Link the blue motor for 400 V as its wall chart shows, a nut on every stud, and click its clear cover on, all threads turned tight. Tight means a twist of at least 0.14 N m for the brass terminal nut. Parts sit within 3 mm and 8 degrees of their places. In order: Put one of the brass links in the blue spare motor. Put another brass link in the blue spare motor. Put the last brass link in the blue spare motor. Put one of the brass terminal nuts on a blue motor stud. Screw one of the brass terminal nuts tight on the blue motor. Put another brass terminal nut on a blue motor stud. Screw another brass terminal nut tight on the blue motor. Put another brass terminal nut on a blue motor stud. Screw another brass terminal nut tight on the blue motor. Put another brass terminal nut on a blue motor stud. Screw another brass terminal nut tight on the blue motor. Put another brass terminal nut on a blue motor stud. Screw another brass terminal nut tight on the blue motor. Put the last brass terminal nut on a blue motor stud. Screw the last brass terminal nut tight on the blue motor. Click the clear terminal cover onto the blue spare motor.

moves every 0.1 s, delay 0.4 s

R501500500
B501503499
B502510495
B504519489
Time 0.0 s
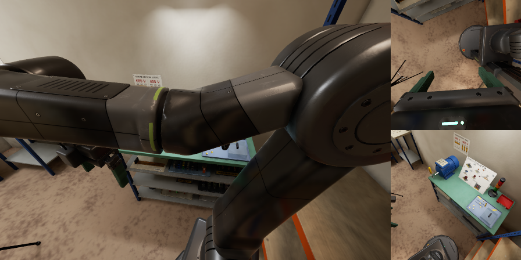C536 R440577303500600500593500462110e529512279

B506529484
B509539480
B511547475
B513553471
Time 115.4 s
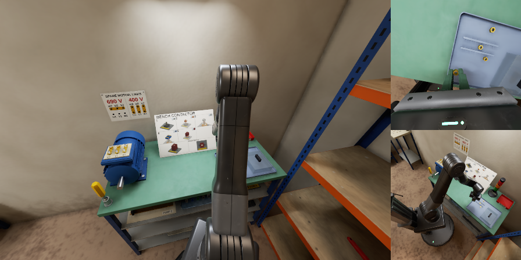C537 R538659392501600500578499562012e520528337

R441475498500455500500
R441476497500455501500
R441478497500454501500
R441478497500454501500
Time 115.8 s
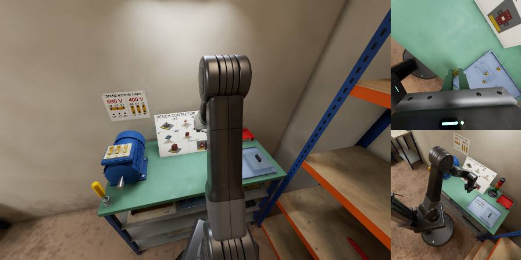C537 R514647391501600500527500596012e510522326

R440479498500454501500
R440480497500455501500
R440481497499455500500
R440481497500456500500
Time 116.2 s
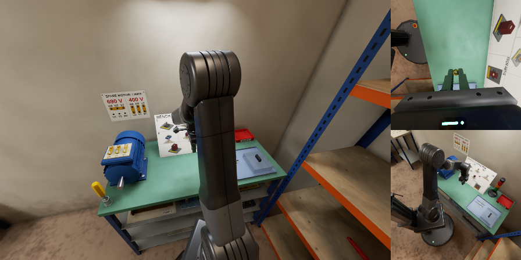C537 R491638390501600500468500595012e504520320

R439482498500457501500
R440483497500458501500
R440484497500460501500
R439485497500462501500
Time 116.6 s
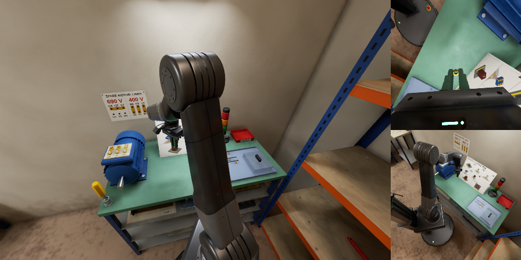C537 R465630389501600500416501554012e495521317

R438487497500463501500
R439489497500465500500
R442491497500469500500
R447495497500473501500
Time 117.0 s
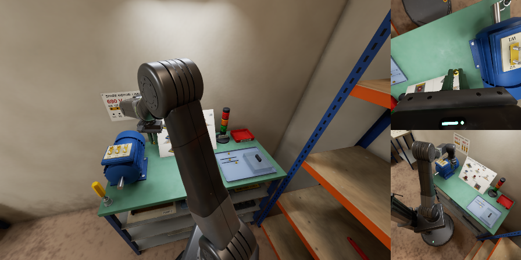C537 R436622388500600500401500488012e482525317

R461501498500480501500
R476506499500488501500
R490505500500494501500
R498502499
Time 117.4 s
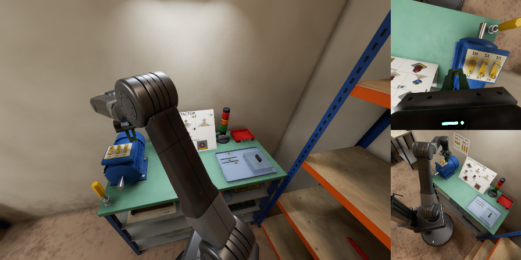C537 R411618387501600500417501444012e469533320

hold
hold
hold
hold
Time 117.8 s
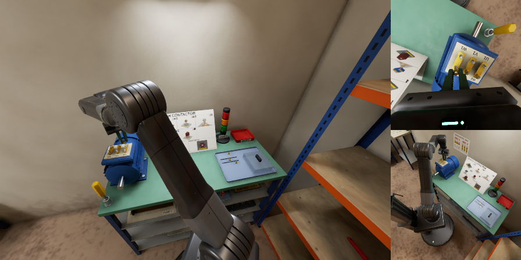C537 R404620387500600500424500435012e465536321

hold
R502499500
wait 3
R501505499
R501511499
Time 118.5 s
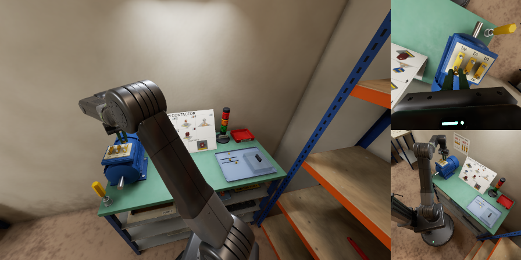C537 R404620387500600500424500435012e465536321

R501514499
R501511500500504500500
R501506500500525500500
R501502499500547500500
R501501499500558500500
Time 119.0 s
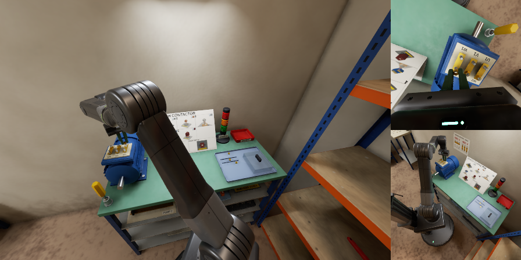C537 R404623387500600500424500435012e464536321

R501501499500560500500
R501501499500561500500
R501501499500561500500
R501501499500560500500
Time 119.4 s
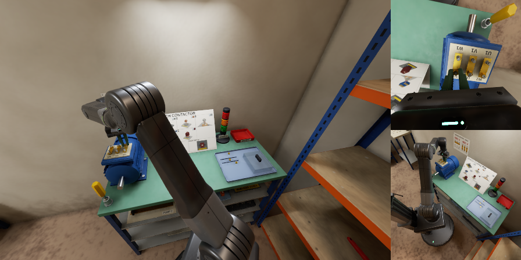C537 R404626387500600500403500475012e463537322

R501501499500560500500
R501501499500561500500
R501501499500561500500
R501501499500561500500
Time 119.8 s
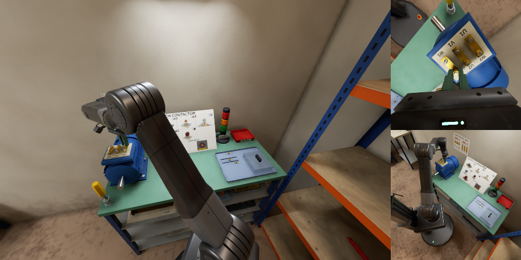C537 R404626387500600500414500551012e463537322

R501501499500560500500
R501501499500560500500
R501501499500561500500
R501501499500561500500
